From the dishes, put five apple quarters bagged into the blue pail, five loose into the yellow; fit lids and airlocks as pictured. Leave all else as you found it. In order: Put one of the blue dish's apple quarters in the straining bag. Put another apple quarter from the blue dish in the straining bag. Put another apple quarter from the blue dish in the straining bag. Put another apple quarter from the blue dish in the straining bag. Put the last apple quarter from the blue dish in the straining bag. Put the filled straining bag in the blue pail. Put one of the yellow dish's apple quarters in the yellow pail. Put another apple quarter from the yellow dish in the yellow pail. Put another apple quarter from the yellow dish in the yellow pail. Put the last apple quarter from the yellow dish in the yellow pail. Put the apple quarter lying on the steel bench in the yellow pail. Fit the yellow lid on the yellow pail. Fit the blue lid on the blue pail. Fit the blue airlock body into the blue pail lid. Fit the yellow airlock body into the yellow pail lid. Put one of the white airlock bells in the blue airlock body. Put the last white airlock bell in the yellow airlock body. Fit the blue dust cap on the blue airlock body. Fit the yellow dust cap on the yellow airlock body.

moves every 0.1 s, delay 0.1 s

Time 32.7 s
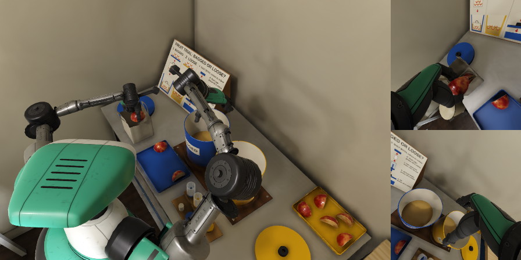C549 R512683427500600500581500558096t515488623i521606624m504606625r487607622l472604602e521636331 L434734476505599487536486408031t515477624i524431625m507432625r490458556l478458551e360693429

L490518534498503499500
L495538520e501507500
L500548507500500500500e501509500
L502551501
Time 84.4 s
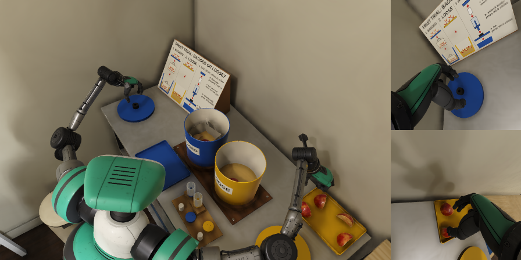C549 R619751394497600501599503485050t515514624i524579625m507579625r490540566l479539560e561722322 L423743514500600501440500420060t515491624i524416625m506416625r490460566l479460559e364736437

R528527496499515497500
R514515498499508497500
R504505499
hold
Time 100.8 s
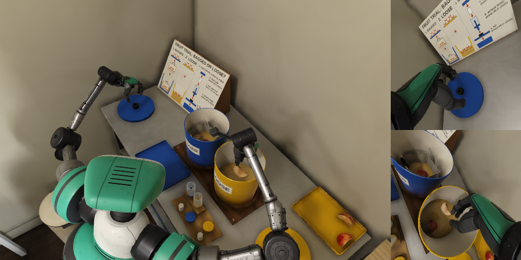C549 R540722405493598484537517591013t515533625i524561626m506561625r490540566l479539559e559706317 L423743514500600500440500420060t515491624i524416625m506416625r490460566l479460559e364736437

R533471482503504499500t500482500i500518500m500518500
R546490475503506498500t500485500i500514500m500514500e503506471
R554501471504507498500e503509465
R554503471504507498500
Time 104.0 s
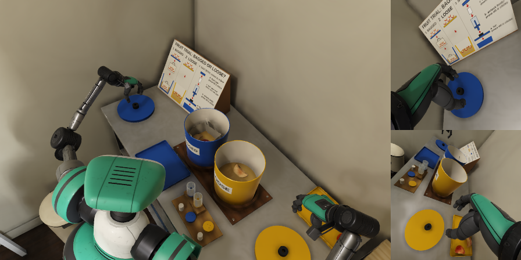C549 R583710341500600501469500595060t515509625i524584626m507584625r490540566l479539559e553720276 L423743514500600500440500420060t515491624i524416625m506416625r490460566l479460559e364737437

hold
hold
R509508504500505500500t500504500i500496500m500496500
R520517508500510500500
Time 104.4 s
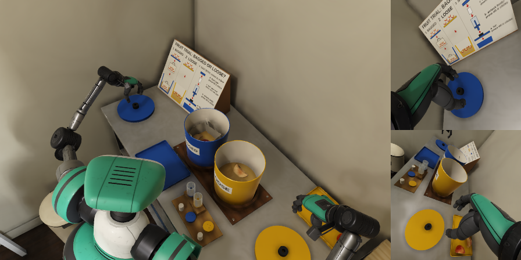C549 R583710341500600501469500595060t515509625i524584626m507584625r490540566l479539559e553720276 L423743514500600500440500420060t515491624i524416625m506416625r490460566l479460559e364737437

R532527513500516500500i500496500m500496500
R540533516500520500500i500499500m500499500
R544536518500522500500t500507499i500497499m500497499r500500499l500500499
R545537519500523499500t500500499i500499500m500499500r499500500l501500500
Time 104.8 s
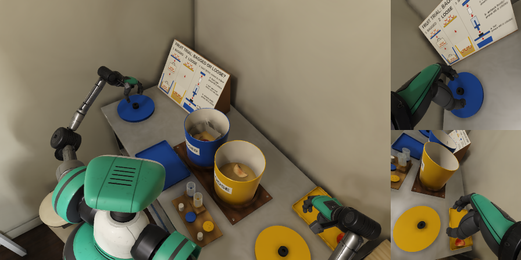C549 R595720346499600500490500599052t515513625i524580626m506580625r490540566l479539559e553722276 L423743514500600500440500420060t515491624i524416625m506416625r490460566l479460559e364737437

R546537519501523499500t500506500i500496500m500496500r500500499l500500499
R546537519501523498500t500498500i500501500m500501500r500500501l500500501
R545538519501523498500i500501500m500501500e506500512
R545538519500523498500e508499515
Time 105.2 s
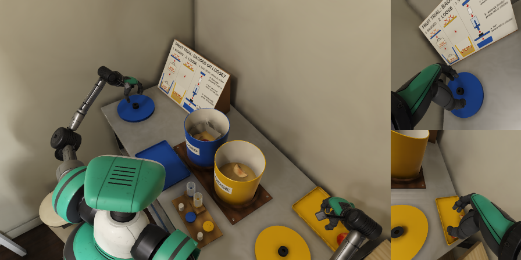C549 R614736354499600501522499598045t515517624i524577625m506577625r490540565l478539559e555723279 L423743514500600500440500420060t515491624i524416625m506416625r490460566l479460559e364737437

R546537518500523498500e509498521
R546537519500523498500
R545535519501523498500
R542534518501522498500
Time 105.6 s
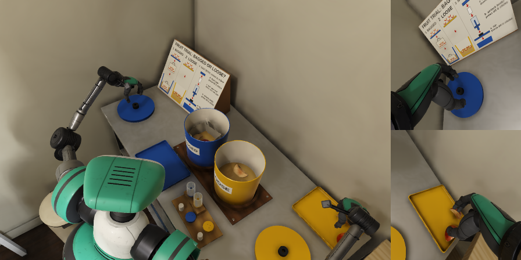C549 R633752362500600501552499585050t515514624i524579625m506579625r490540566l478539560e559722289 L423743514500600500440500420060t515491624i524416625m506416625r490460566l479460559e364736437

R534527514500518497500
R524519510500513498500
R512509505
R504502502
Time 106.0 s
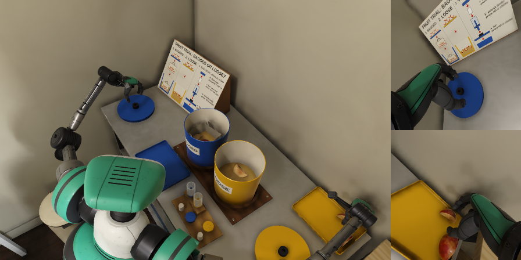C549 R647764368501600502572498569050t515514624i524579625m506579625r490540566l478539560e562724302 L423743514500600500440500420060t515491624i524416625m506416625r490460566l479460559e364736437

hold
R501500501500501499500m499503500
hold
R501499501500500500500m499504501
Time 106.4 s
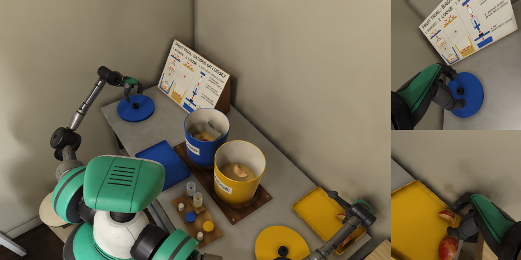C549 R648764369502600502573497568049t515514624i524579625m507577625r490540566l478539560e562724303 L423743514500600500440500420060t515491624i524416625m506416625r490460566l479460559e364736437

Rm499505501
hold
R501499500500501500500t500498500i500502500m499507500
R498499497501503499500t500492500i500508500m499514499
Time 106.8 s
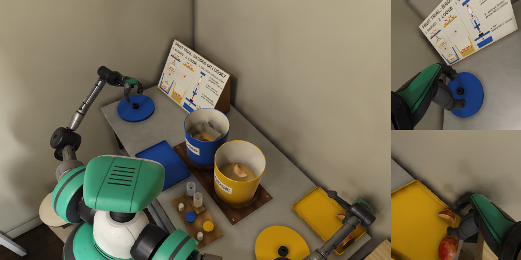C549 R648764369503600502573497568049t515514624i524579625m506578626r490540566l478539560e562724303 L423743514500600500440500420060t515491624i524416625m506416625r490460566l479460559e364736437

R494499495503505498500t500487500i500513500m499521498
R493499494503505497500t500483500i500517500m499527497
R494499496503504498500t500482499i500516500m499528496
R495500497502503499500t500485499m500513500
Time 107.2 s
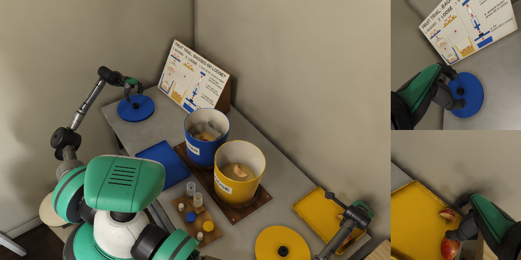C549 R647764367506600505576492564078t515502624i524592626m505598624r490540566l478539560e561725296 L423743514500600500440500420060t515491624i524416625m506416625r490460566l479460559e364736437

R496500498501502499500i500507499m501505501
R498500499501501499500i500504499
Rt500499500m501497501
R500500499m500496500
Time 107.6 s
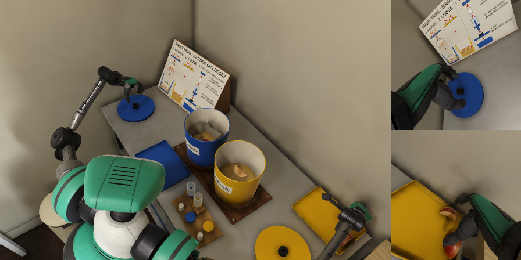C549 R645764367508599507578490561096t515488623i524604625m506610625r490540566l478539560e560725292 L423743514500600500440500420060t515491624i524416625m506416625r490460566l479460559e364736437

R500500500
R500501500m500498500
hold
hold
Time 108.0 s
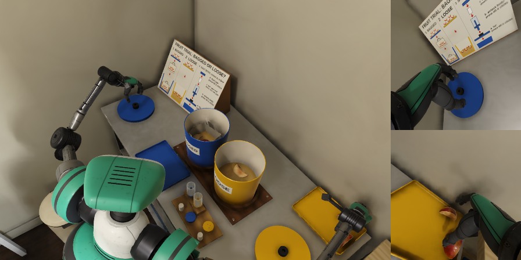C549 R645765367508599507578489561096t515488623i524606624m506606625r490540566l478539560e560725292 L423743514500600500440500420060t515491624i524416625m506416625r490460566l479460559e364736437

R500500499
R500501499
R500502500
R500506500
R501512501
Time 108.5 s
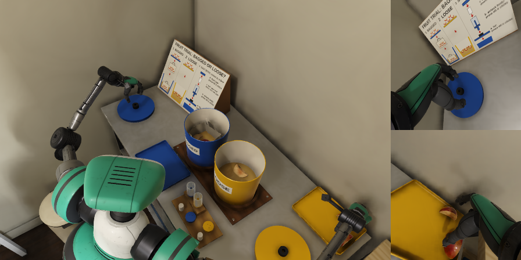C549 R645765366508599507578489561096t515488623i524606624m506606625r490540566l478539560e560725292 L423743514500600500440500420060t515491624i524416625m506416625r490460566l479460559e364736437

R501515501
R501515501
R500513500
R500510500
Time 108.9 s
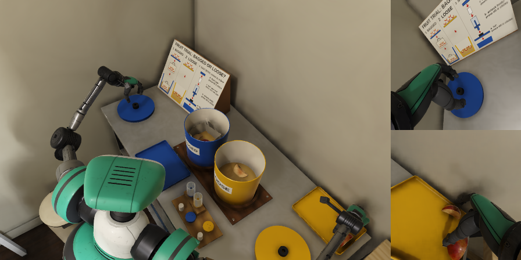C549 R646771367508599507578490561096t515488623i524606624m506606625r490540566l478539560e560726292 L423743514500600500440500420060t515491624i524416625m506416625r490460566l479460559e364736437

R500505500
R500501500
hold
hold
R498500498t500505501i500492501m500493500
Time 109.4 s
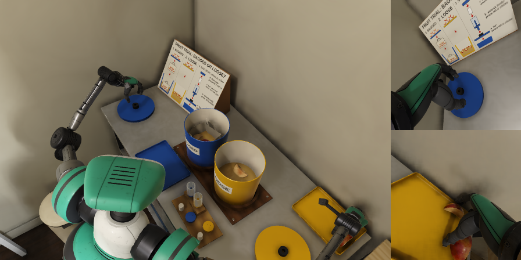C549 R646774367508599507578490561096t515488623i524606624m506606625r490540566l478539560e560727293 L423743514500600500440500420060t515491624i524416625m506416625r490460566l479460559e364736437

R496500497499500500500t500511501i500486501m500488500
R496500496t500513501i500486500m500487500
R496500497t500513500i500503500m500487500
R497500497t500512500m500487500
